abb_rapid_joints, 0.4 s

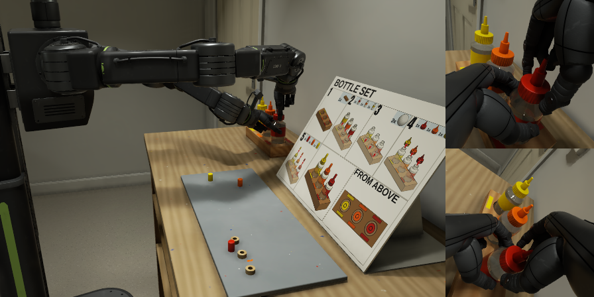R joints 92 32 -95 59 115 -57 -39, 661 -158 123, 0 -2 -100, 52 86 -1, 26, tips 12 13 104, 13 66 105, 5 38 67, -8 33 54, -18 33 49. L joints 82 -21 -109 46 -150 76 -10, 658 -157 79, 73 -38 -57, -46 -89 0, 38, tips 13 -14 104, 21 -64 106, 7 -65 105, -8 -36 47, -18 -35 42. Torso joints 695. Base. Camera 2 -1088 406, 42 85 -33, 89 -45 0
T_ROB_R: MoveAbsJ [92.4,32.1,-95.4,59.1,115.1,-57.2,-38.9], vmax, fine, tool0;
T_ROB_R: g_MoveTo 26.4;
T_ROB_R: Set_thumb [12.3,12.7,104.3];
T_ROB_R: Set_index [12.7,65.6,105.5];
T_ROB_R: Set_middle [5.1,37.7,67.1];
T_ROB_R: Set_ring [-8.0,32.9,54.3];
T_ROB_R: Set_little [-17.8,32.7,48.9];
T_ROB_L: MoveAbsJ [81.5,-21.0,-109.4,45.9,-150.0,75.9,-10.2], vmax, fine, tool0;
T_ROB_L: g_MoveTo 38.0;
T_ROB_L: Set_thumb [13.3,-14.0,104.4];
T_ROB_L: Set_index [21.4,-63.9,105.6];
T_ROB_L: Set_middle [6.9,-65.4,105.5];
T_ROB_L: Set_ring [-8.2,-35.9,46.9];
T_ROB_L: Set_little [-18.5,-35.1,42.4];
Set_torso [695.1];
Set_base [0.0,0.0,0.0];

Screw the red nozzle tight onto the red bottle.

T_ROB_R: MoveAbsJ [89.4,23.0,-90.3,38.4,124.8,-74.2,-69.8], vmax, fine, tool0;
T_ROB_R: g_MoveTo 26.5;
T_ROB_R: Set_thumb [11.9,12.3,104.3];
T_ROB_R: Set_index [12.6,65.5,105.5];
T_ROB_R: Set_middle [5.2,37.5,64.5];
T_ROB_R: Set_ring [-8.0,33.4,55.1];
T_ROB_R: Set_little [-17.2,32.7,49.8];
T_ROB_L: MoveAbsJ [81.0,-21.4,-109.7,45.1,-150.2,75.4,-10.2], vmax, fine, tool0;
T_ROB_L: g_MoveTo 23.5;
T_ROB_L: Set_thumb [16.3,-53.7,88.3];
T_ROB_L: Set_index [18.1,-42.1,99.5];
T_ROB_L: Set_middle [5.0,-43.2,98.2];
T_ROB_L: Set_ring [-8.2,-36.0,46.9];
T_ROB_L: Set_little [-18.2,-35.2,42.4];
Set_torso [696.9];
Set_base [0.0,-0.1,0.0];
